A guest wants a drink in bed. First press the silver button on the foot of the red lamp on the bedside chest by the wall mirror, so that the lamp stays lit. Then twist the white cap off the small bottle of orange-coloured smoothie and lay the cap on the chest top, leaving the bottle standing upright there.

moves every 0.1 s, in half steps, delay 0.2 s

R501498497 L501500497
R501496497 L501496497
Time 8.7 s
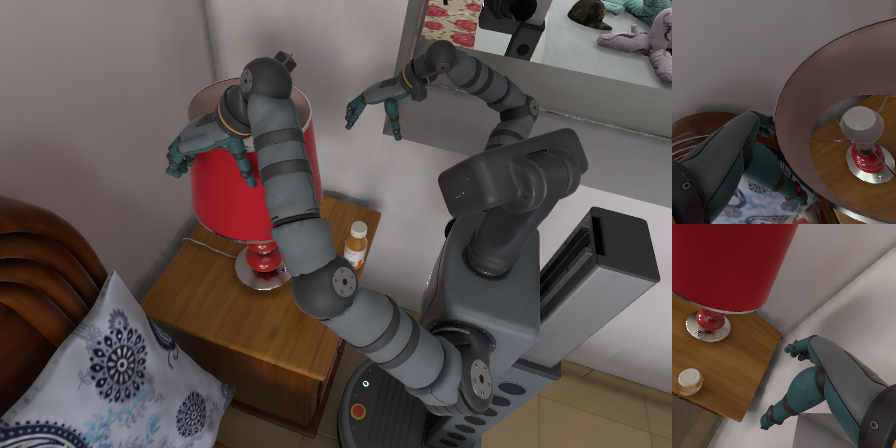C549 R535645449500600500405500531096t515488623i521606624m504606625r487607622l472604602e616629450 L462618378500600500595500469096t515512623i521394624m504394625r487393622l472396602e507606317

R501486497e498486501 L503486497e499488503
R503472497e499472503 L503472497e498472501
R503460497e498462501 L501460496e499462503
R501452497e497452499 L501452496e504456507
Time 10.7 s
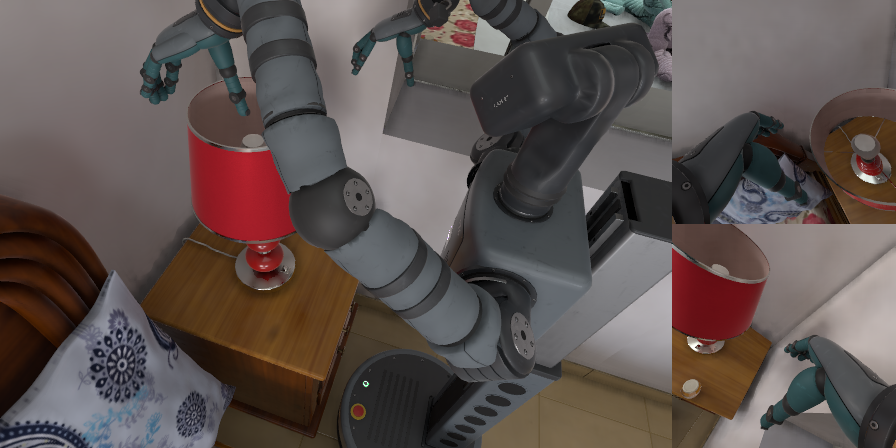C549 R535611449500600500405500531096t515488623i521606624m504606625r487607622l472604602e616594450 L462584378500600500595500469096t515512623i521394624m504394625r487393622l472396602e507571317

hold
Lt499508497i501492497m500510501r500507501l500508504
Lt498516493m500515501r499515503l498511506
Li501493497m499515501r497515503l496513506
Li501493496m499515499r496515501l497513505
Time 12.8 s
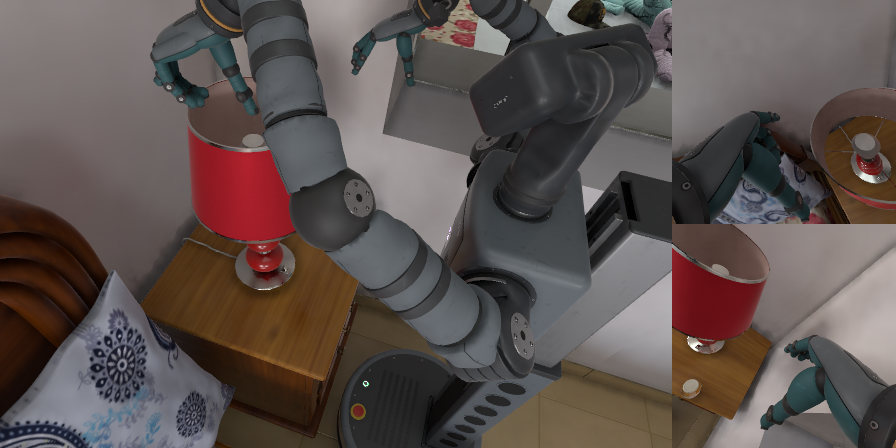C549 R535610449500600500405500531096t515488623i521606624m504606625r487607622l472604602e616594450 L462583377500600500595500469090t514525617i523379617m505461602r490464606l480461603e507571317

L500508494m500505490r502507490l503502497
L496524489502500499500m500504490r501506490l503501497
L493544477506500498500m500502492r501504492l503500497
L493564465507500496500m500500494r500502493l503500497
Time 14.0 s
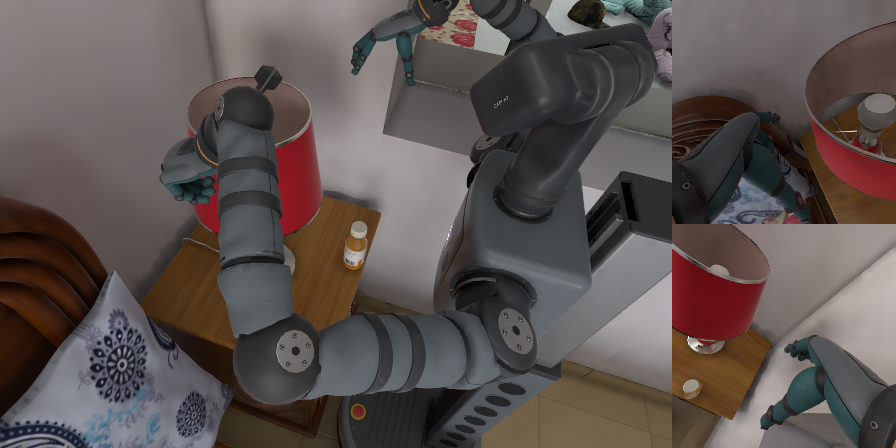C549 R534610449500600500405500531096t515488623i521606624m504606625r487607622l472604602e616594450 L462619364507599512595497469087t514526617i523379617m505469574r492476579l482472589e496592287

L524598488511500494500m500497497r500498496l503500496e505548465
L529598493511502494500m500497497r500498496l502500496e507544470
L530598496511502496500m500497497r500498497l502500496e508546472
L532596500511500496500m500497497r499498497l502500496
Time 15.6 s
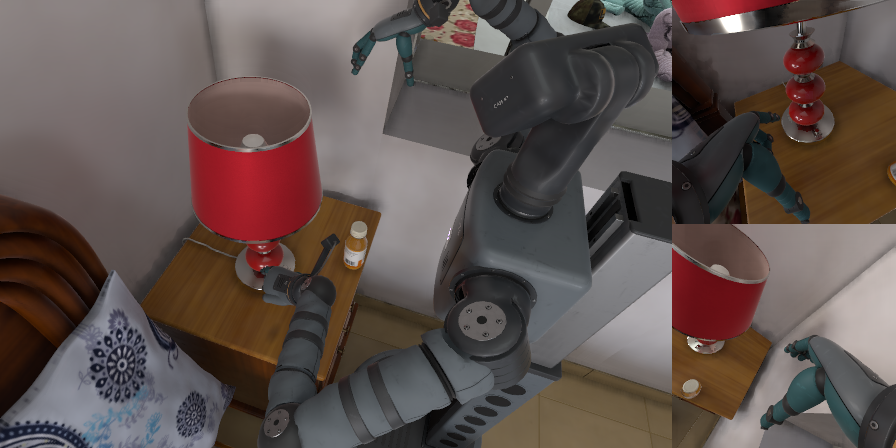C549 R534610449500600500405500531096t515488623i521606624m504606625r487607622l472604602e616594450 L492702377518591537593496463092t514527617i523379617m505460564r491465561l483472570e499642284

L532540548l501499496
L526526540l501498497
L518516530l500498497
L512510517l500498497
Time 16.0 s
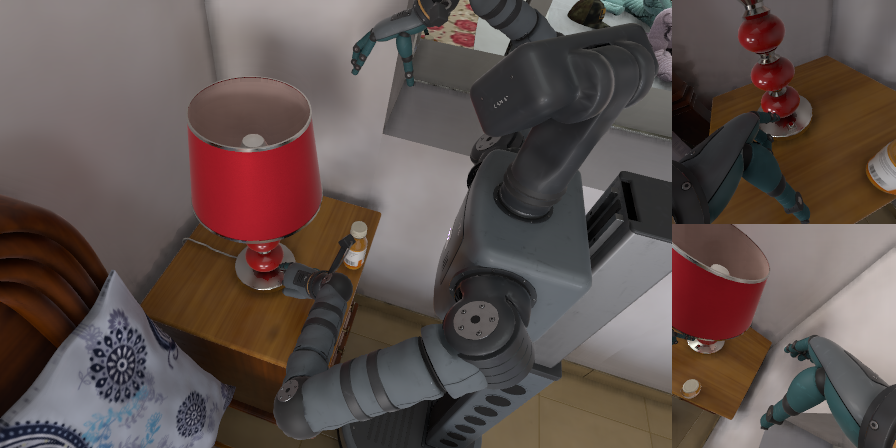C549 R534610449500600500405500531096t515488623i521606624m504606625r487607622l472604602e616594450 L501715389518591538593498462092t514527617i523379617m505460564r490462558l482471566e502653297

L505504509l500498497
Ll500498497
Ll500498497
L501500497l500498497
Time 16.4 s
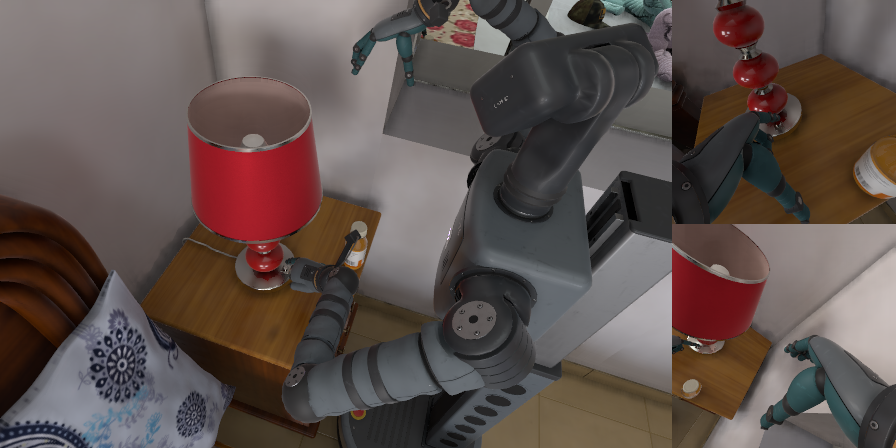C549 R535610449500600500405500531096t515488623i521606624m504606625r487607622l472604602e616594450 L504717394517591538593498462092t514527617i523379617m505460564r490462558l481469562e504656302

Ll500498497
Ll500498497
Ll500498497
Ll500498498
L500498500l500497498
hold
Ll500499499
hold
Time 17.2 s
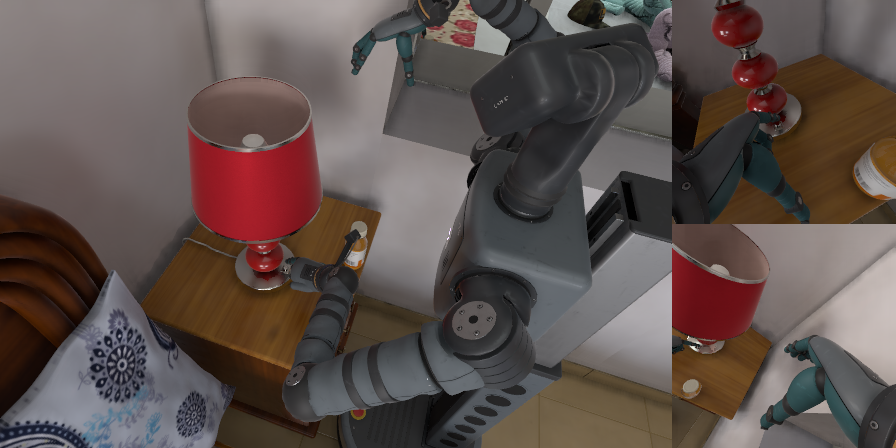C549 R534610449500600500405500531096t515488623i521606624m504606625r487607622l472604602e616594450 L504717394517591538593498462093t514527616i523379617m505460564r490462559l479463555e504657302

L501500497
L501504497
L499510496
L499516496
L499520496
L499518498
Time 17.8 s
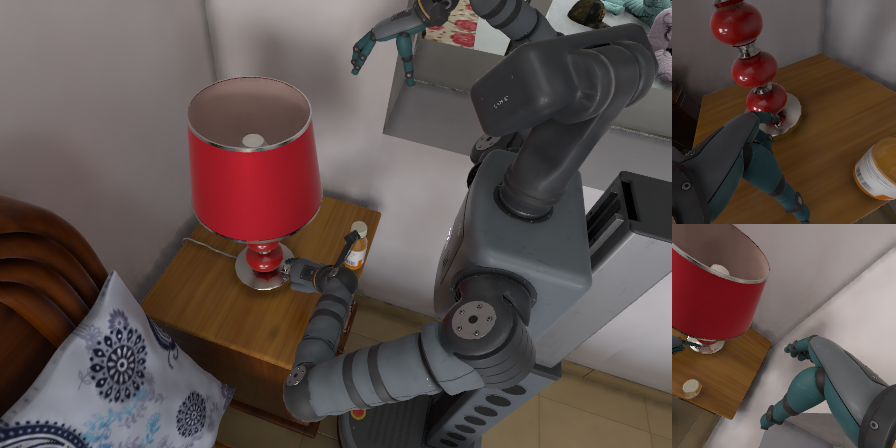C549 R534610449500600500405500531096t515488623i521606624m504606625r487607622l472604602e616594450 L503719394517591538593498462093t514527616i523379617m505460564r490462559l479462555e504657302

L499516498
L502512499
L502508499
L501506497i500499499
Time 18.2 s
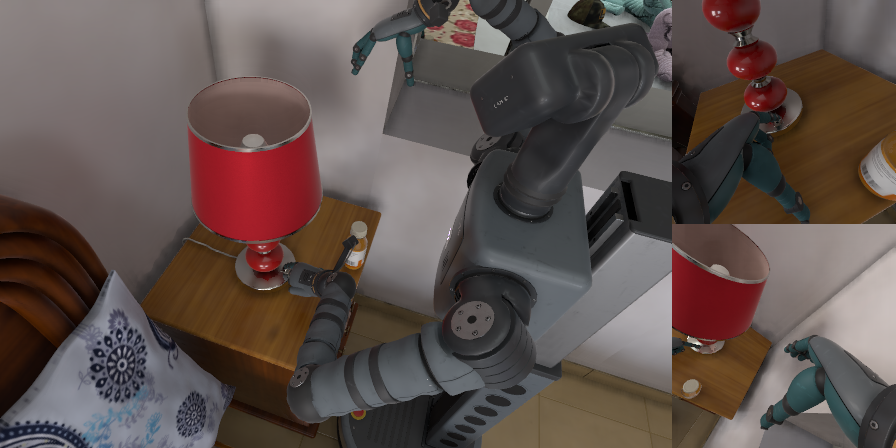C549 R534610449500600500405500531096t515488623i521606624m504606625r487607622l472604602e616594450 L503723394517591538593498462093t514527616i523378617m505460564r490462559l479462555e506659302

Li500497498e495496504
Li500495496
hold
L501498497i499494496
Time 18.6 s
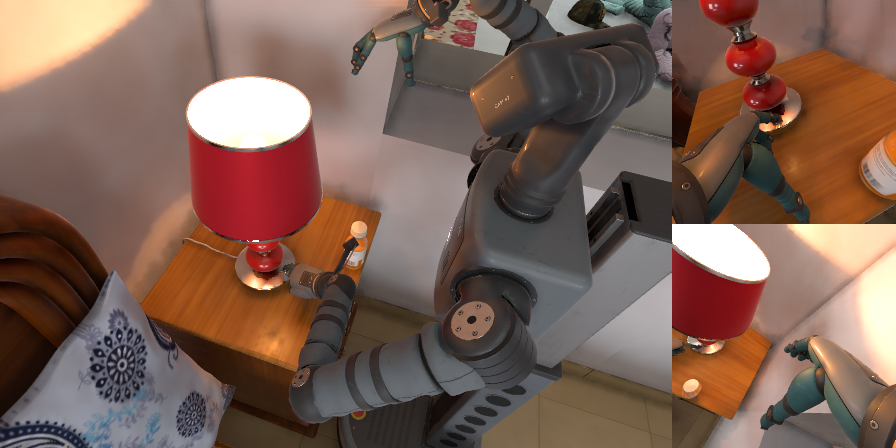C549 R535610449500600500405500531096t515488623i521606624m504606625r487607622l472604602e616594450 L503724394517591539593499463093t514527616i523378616m505460564r490462559l479462555e506659303

L505484496
L511468494i499495496
L525458492i499502501
L537458490i500506504
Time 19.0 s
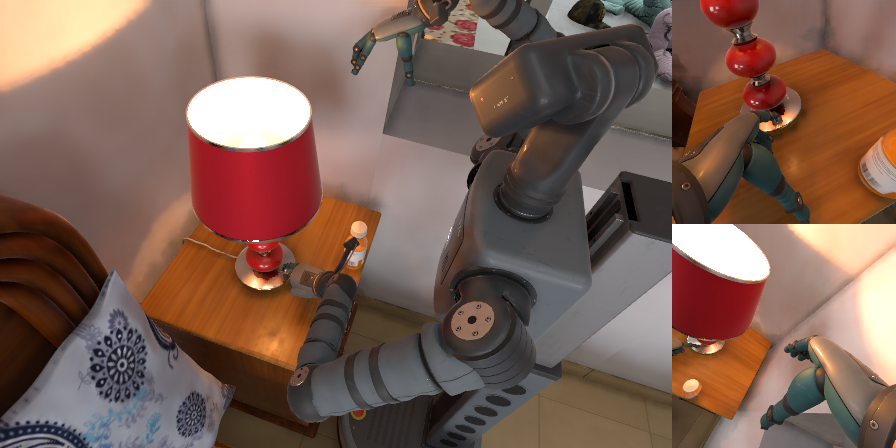C549 R534610449500600500405500531096t515488623i521606624m504606625r487607622l472604602e616594450 L503723393517591538593498463096t514527616i523373613m505460564r490462559l479462555e505659302

L525474492
L510492497
Li501499499
hold
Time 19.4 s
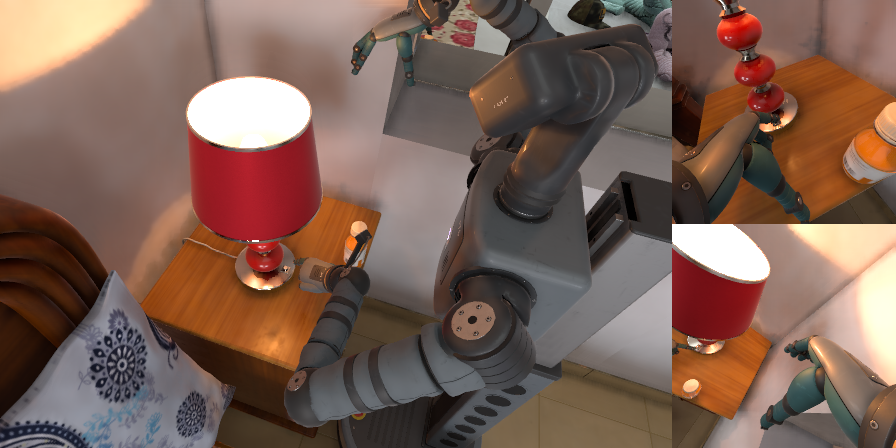C549 R535610449500600500405500531096t515488623i521606624m504606625r487607622l472604602e616594450 L509715392517591538593498463092t514527616i522379617m505460564r490462559l479462555e505658301

R503502495t500502501i500498501m500497500r500497500l500498501 L500498500502502499500t501482507i499518507m500501518r500503516l502504511
R503510491500494500500t500508501i500492501m500492500r500492500l500494503 L503498501505504496500t501480508i498518507m500472555r498482552l501497538
R503524484499488498500t500511501i500489501m500488500r500488500l500492504 L503498501508504493500t501482507m499445559r496443561l496466553
R503544476498482494500t500512500i500487500m500488500r500488500 L504498505515506489500m499447539l490434537e498494486
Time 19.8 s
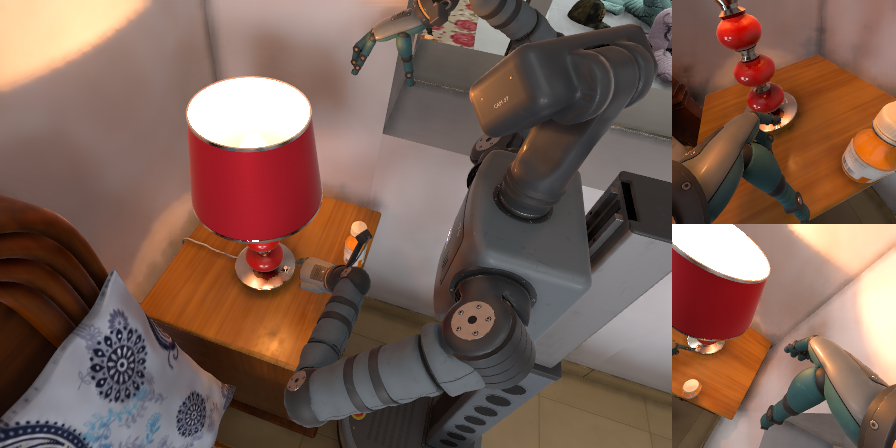C549 R535611449500600500405500531096t515488623i521605624m504606625r487606622l472604603e616594450 L509715392518591538592498462086t514525618i522386621m505461567r491464562l479464557e505658301

R503560470498474492500t500512500i500489500m500488500r500488500l501495502 L505498509520510485500r499459513l492446514
R502568466498470492500t500505500i500498500m500499500r500494500l501494503 L506498511524512484500m500484500r501483499l498472497
R502570466498468492500t500517500i500492500m500495500r500495500l500492503 L507498508527510481500m500490500r501490499l500490496
R500572466498468494500t500503500i500497500m500496500l500494502 L508496506527510481500l500493497
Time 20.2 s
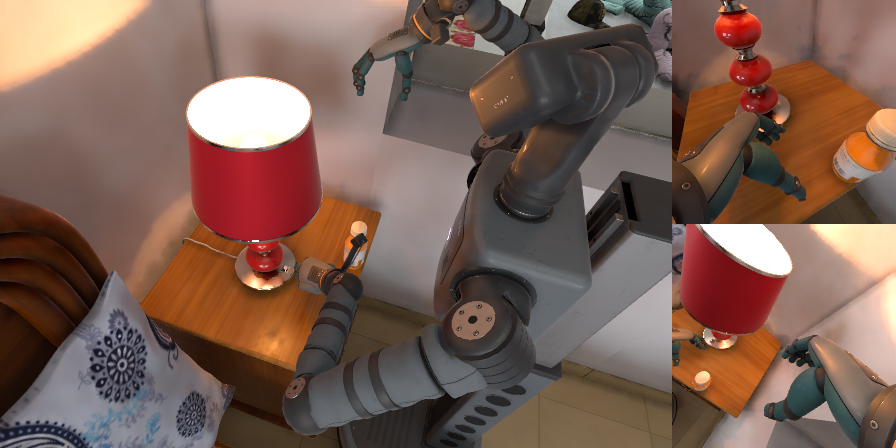C549 R535620444504600499402504517073t515503624i521590625m504591625r488591622l472596607e615601452 L510714394527584546590495457085t515507625i521404627m504409626r487409623l472409609e504657297

R497574465499466496500t500511500i500495500m500496500 L506496506527510481500l500493497
R497578465499466496500t500495500i500501500m500498500r500499500 L507498508527510481500
R497580465497468497500t500496500m500499500 L507498508528508483500
R497582463497468499500i500501500 L511496507528508483500
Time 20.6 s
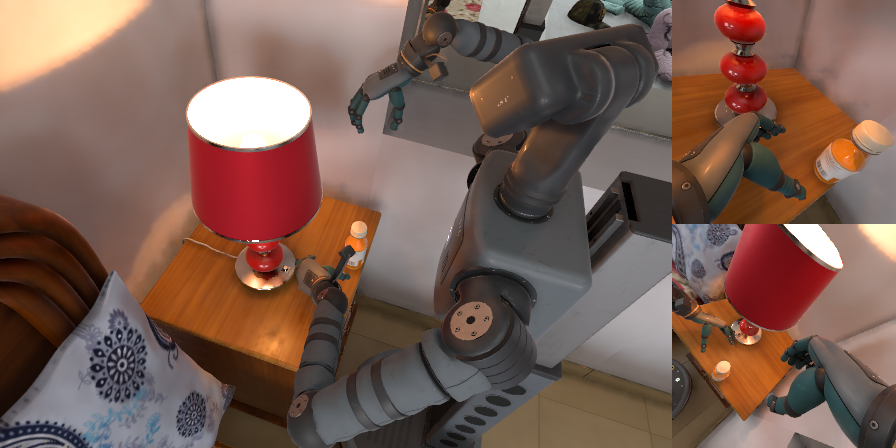C549 R535637437509600499401509491058t515512624i521585626m504586625r488587622l472588609e617602452 L512713397543568559585492448090t515507625i521404627m504400626r488400622l472401605e507658292

R496584461498468501500 L511496507528506483500
R495586459499470503500 L511498509530506482500
R497586457501472504500 L513498508530506482500
R497586457502472506500 L516496510530504482500
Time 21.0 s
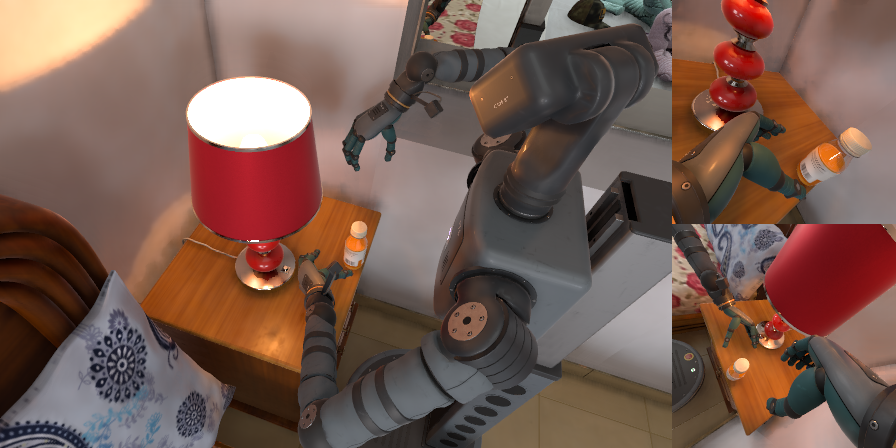C549 R534655429511599499406510467062t515509624i521586626m504586625r488586622l472588609e615604453 L514712400555547569580492441090t515507625i521404627m504400626r488399622l472400605e511663291

R497582457502476506500 L520496508530504484500
R497570459502482506500 L522498510529504486500
R499556465502486506500 L522498510525502488500
R500540475501490504500 L520496508520502491500
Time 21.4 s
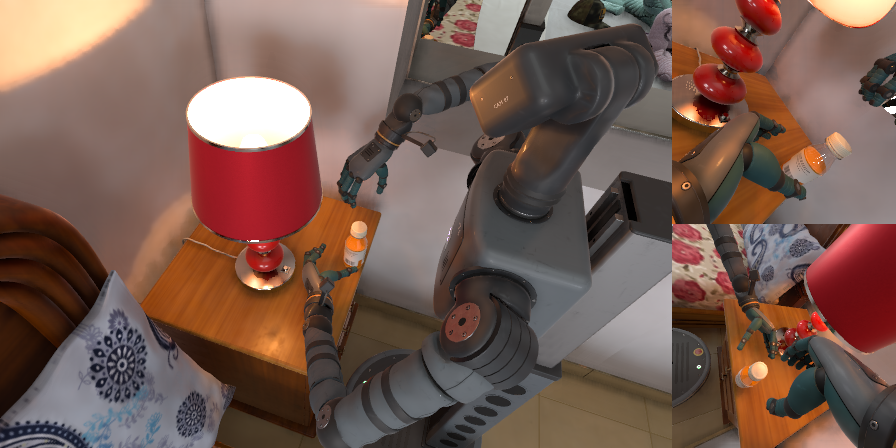C549 R532675420508600502415508448062t515508624i521586626m504586625r488586622l472588609e608610457 L518711402563523574577496436090t515507625i521404627m504400626r488399622l472400605e518669294

R501524483 L514498504515500493500
L506498500
R501500496 L504498499502500499500
hold
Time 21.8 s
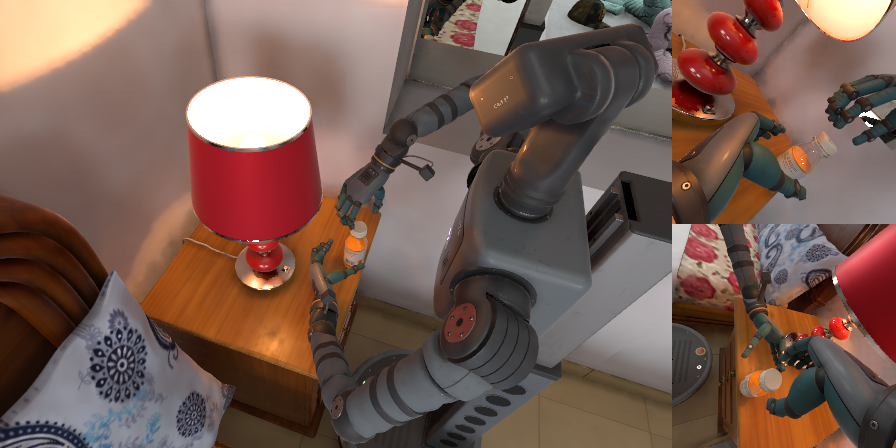C549 R532685415505600503419506442062t515508624i521586626m504586625r488586622l472588609e603616458 L522710404565506576576500435090t515507625i521404627m504400626r488399622l472400605e523673299

hold
R499504498t500503500i500498500m500497500r500497500l500497500 L512500511t500498500i500495499m500502500r500502500l500502501
R499510498t500505500i500495500m500495500r500495500l500495500 L523502526t500496500i500497499m500504500r500504500l500504502
R497518499502498499500m500495500r500495500l500495500 L537504543t500496500m500504500r500504500
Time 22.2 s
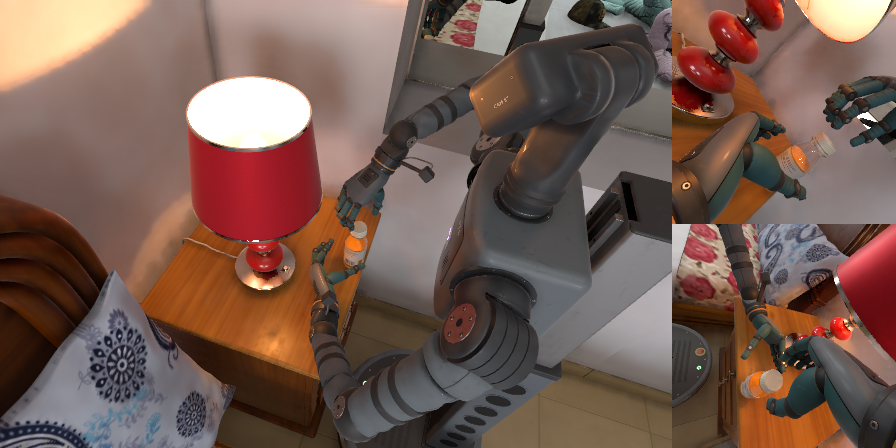C549 R532685414505600503419506442062t515508624i521585626m504586625r488586622l472588609e603616458 L522709405565505576576500435090t515507625i521404627m504400626r488399622l472400605e524674300

R497524497t500504500i500495500m500495500r500495500l500496500 L548504552498500501500t500496500m500505500r500504500l500504502
R497526497i500499500m500499500 L546502550t500496500m500505500r500504500l500504502
R499522498t501513498i500493499m500496499 L539502542t500496500i501496498m500505500r500504500l500504502
R501518497t499500500i500499500m500499500l500499500 L529502531t500497500i501491498m500505500r500505500l500504502
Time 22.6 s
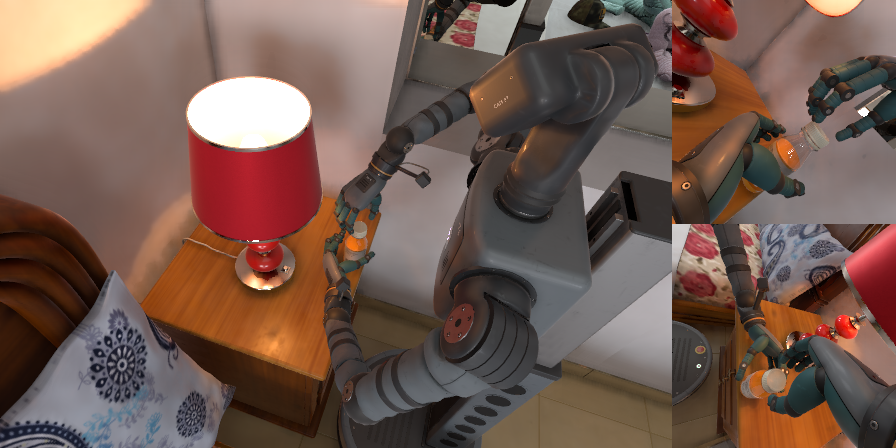C549 R531689414506600504420507441051t515513624i521580626m504580625r488580622l472582609e601619459 L531710415565506576576500435081t515501625i520405627m504405625r488404622l472405607e528676307

R501516497t500509499i500494499m500496499 L519500521t500497500m500505500r500505500l500504501
R499512498t499495501i500502501m500500501 L509500510t500497500m500505500r500505500l500505501
R499506498i500501500 L501500502t500497500i500496499m500505500r500505500l500501500
R501502496501500502500m500501500 Lt500497500m500505500r500505500l500499500
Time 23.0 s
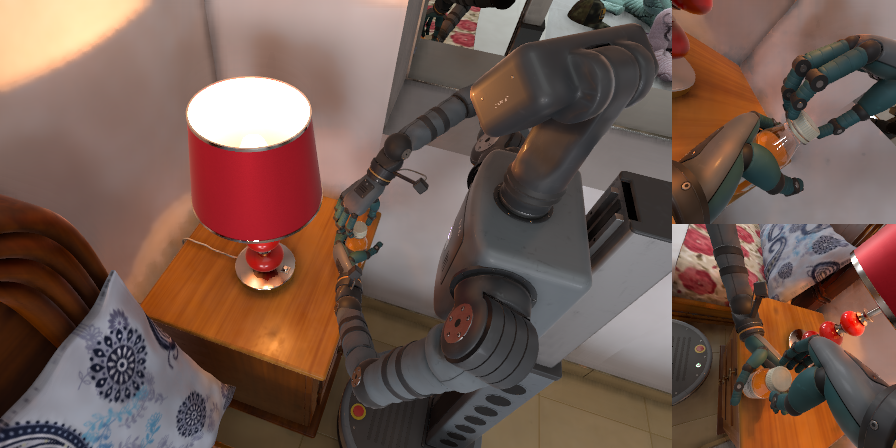C549 R531694415506600504420507441041t515520624i521575625m504577625r488579622l472580609e600621459 L536711422565506576576500435077t515497625i521399626m504411626r488410622l472411609e532677313

Rt500498500 Lt500497500m500505500r500505500
Lt500497500m500505500r500505500
Lt500497500m500505500r500505500
Lt500497500m500505500r500505500
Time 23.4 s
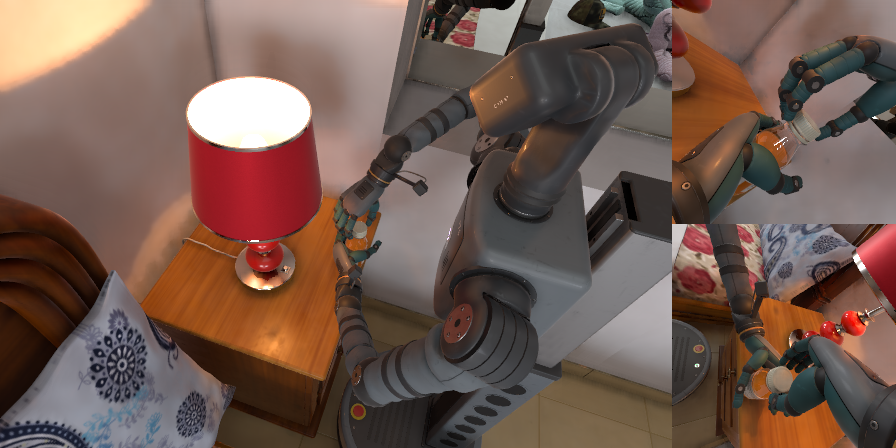C549 R530694414505600504420506441047t514516625i521577625m504577625r488579622l472580609e600622459 L536711422565506576576500435072t515494625i521396625m504417626r488416622l472410609e532677314

Lt500497500m500505500r500505500
Lt500497500m500505500r500505500
Lt500497500m500505500r500505500
Lt500497500m500505500r500505500
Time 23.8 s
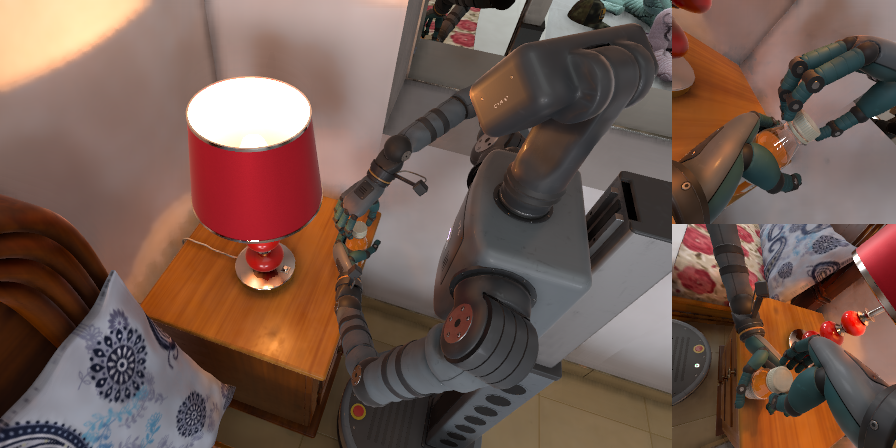C549 R530694414505600504420506441047t514515624i521578625m504577625r488579622l472580609e600622459 L536711422565506576576500435065t515490625i521396625m504424626r488423622l472410609e532677314

Lt500497500m500506500r500505500
Lt500497500m500506500r500505500
Lt500497500m500506500r500505500
Lt500496500m500506500r500505500
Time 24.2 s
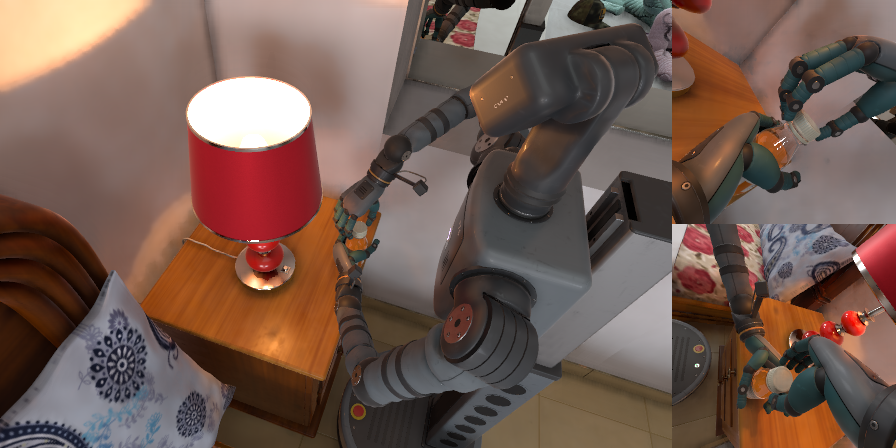C549 R530694414505600504420506441047t514515624i521578625m504577625r488579622l472580609e600622459 L536711422565506576576500435059t515487625i521396625m504430626r488429622l472410609e532677314

Lm500506500r500505500
L502498499500498500500t500496500m500506500r500505500
Lt500496500m500506500r500505500
Lt500496500m500506500r500505500
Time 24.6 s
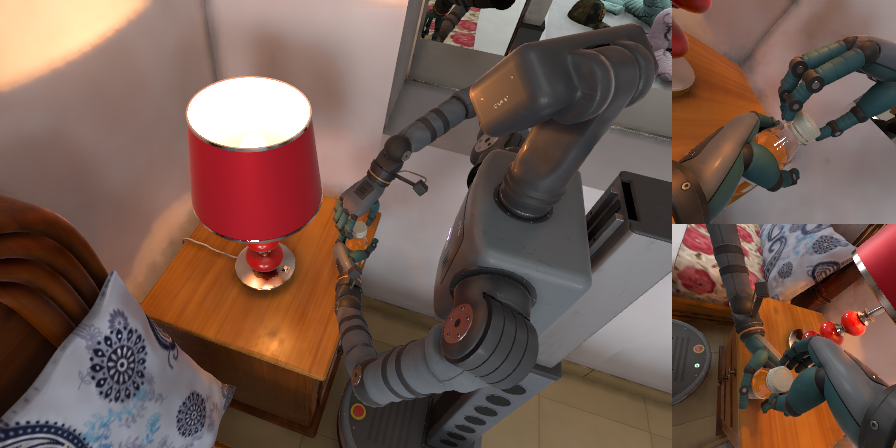C549 R530694414505600504420506441047t514515624i521578625m504577625r488579622l472580609e600622459 L536711422565506576576500435051t515483625i521396625m504438626r488435622l472410609e532677314

Lt500496500m500506500r500505500
Lt500496500m500506500r499505500
Lt500500499i500501500m500501499r499500500
Lt501487497i500508502m500502498r500485499
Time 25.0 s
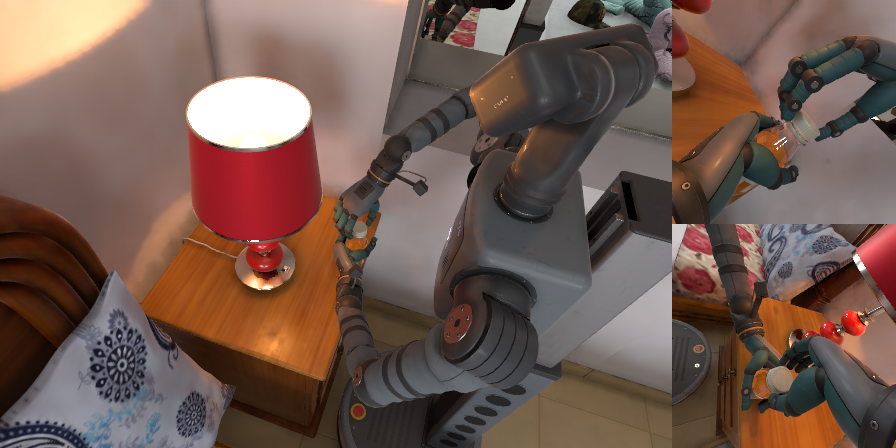C549 R530694414505600504420506441047t514515624i521578625m504577625r488579622l472580609e600622459 L536711422564506576576500436043t515479625i521396625m504445626r488441622l472410609e533677314

Lt502474492i499515503m500505496l501501500
R503498495 Lt503467488i499519503m500508495l501502501
Lt501477491m500508496r500496500l500504501
R501500497 Lt500482494i500509501m501512495r500504500l500505501
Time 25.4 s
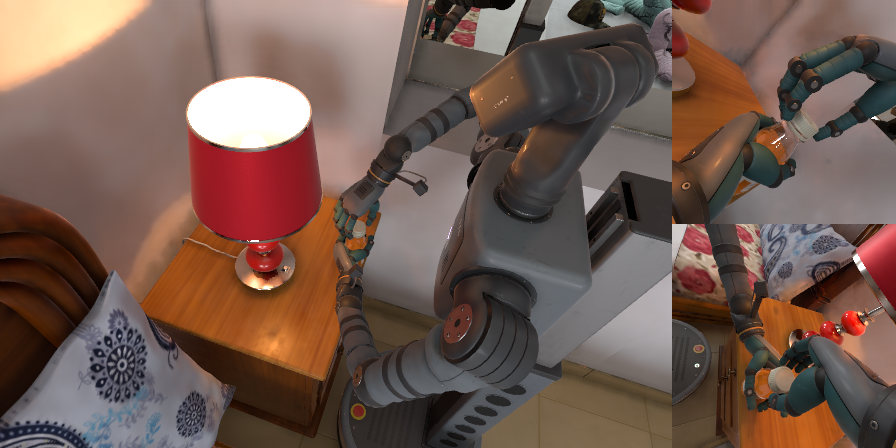C549 R530694414505600504420506441047t514515624i521578625m504577625r488579622l472580609e600622459 L536711422564506576576500436024t517467621i521407627m504447624r488428621l472411609e533677314

Lt499485496i500504501r500504500
Lt499492498i500501500m500506498r500501500l501500500
L501500497t500498499i500499500m499499500r500497500l500499500
Lt501498498m499498500r500495500l500497499
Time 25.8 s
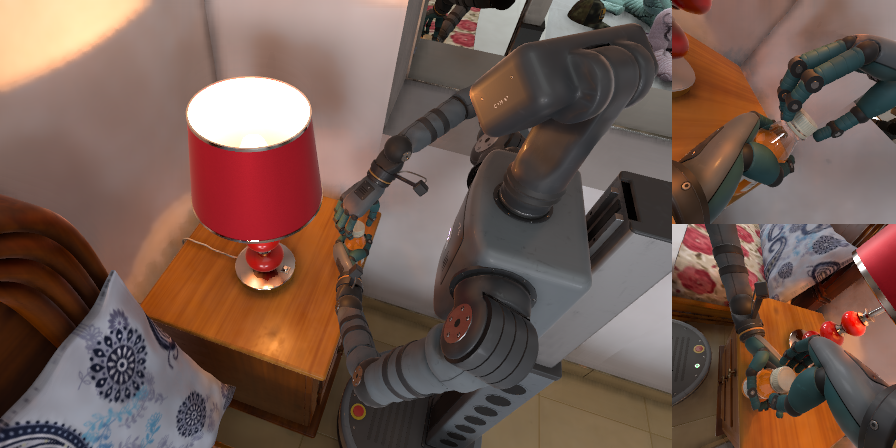C549 R531694414505600504420506441047t514515624i521578625m504577625r488579622l472580609e600622459 L536711422564506576576500436019t518465621i521414629m505449623r488430621l472415610e533677314

Lt500498499i500498500m500498500r500496500l500499500
Lt500499499i500498500m500498500r500496500l500499500
Lt500500499i499498500m500497500r500496500l500498500
Lt499516503i500491498m500487500r500491500l500493497
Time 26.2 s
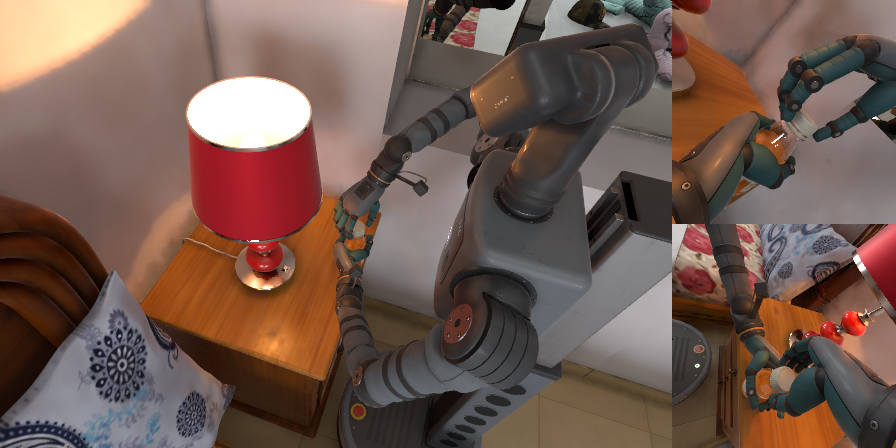C549 R531694414505600504420506441047t514515624i521578625m504577625r488579622l472580609e600622459 L536711422564506576576500436023t518467620i521412628m504445623r488425621l472411609e533677314

Lt498528504i500486497m500474502r500486500l499487494
Lt497540502i500484495m500470502r500484500l500487494
Lt498533500i500488497m500469502r500483500l500491496
Lt499517499i500495498m500477501r500486500l500495497
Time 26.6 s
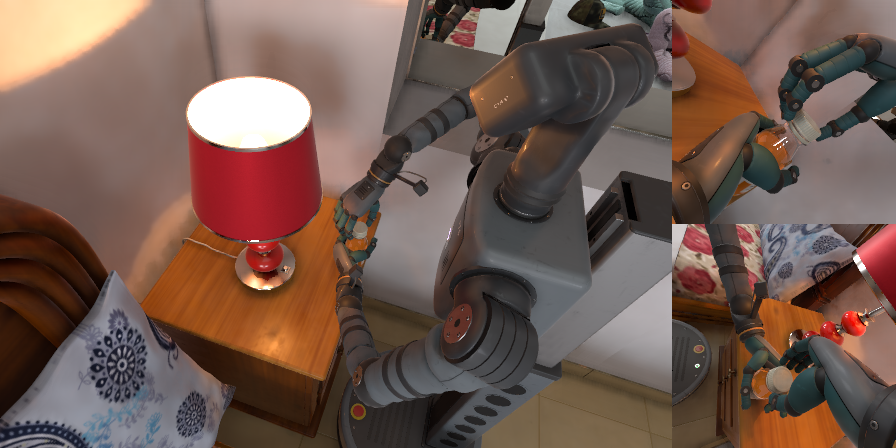C549 R531694414505600504420506441047t514515624i521578625m504577625r488579622l472580609e600622459 L536711422564506576576500436057t516487624i521402627m504427625r488413621l472403606e533677314

Lm500484499r500490500
Lm500492499
L501498497t500495501i500509501m500503499r500505500l499505503
L503498495t500492501m500505500r500505500
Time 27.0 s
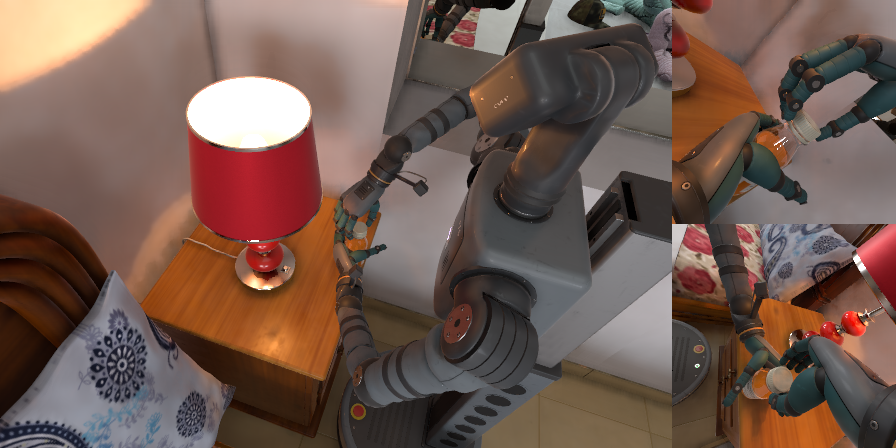C549 R531694414505600504420506441047t514515624i521578625m504577625r488579622l472580609e600622459 L536711422564506576576500436096t515511623i521395624m504398626r487396622l473398603e533677314

L504498492502502499500i500508501m500505500r500505500
L504496492t500495500i500506500m500505500r500505500l500504502
Lt500496500i500506500m500505500r500505500l501504502
L500500500t500496500i500505500m500505500r500505500l500501501
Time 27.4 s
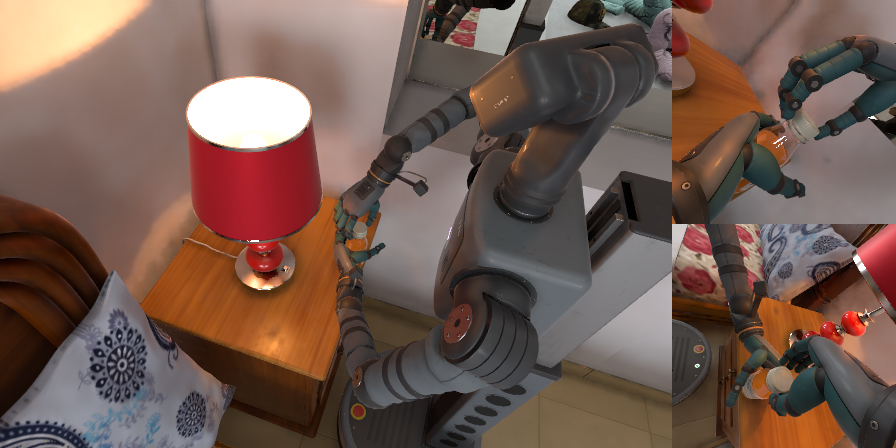C549 R531694414505600504420506441047t514515624i521578625m504577625r488579622l472580609e600622459 L537711421565505576576500435084t515503625i521404625m504402625r488401622l472403606e533678313

Lt500495500i500506500m500505500r500505500l500499499
Lt500496500i500506500m500505500r500505500
L501498497t500496500i500505500m500505500r500505500
Lt500496500i500506500m500505500r500505500
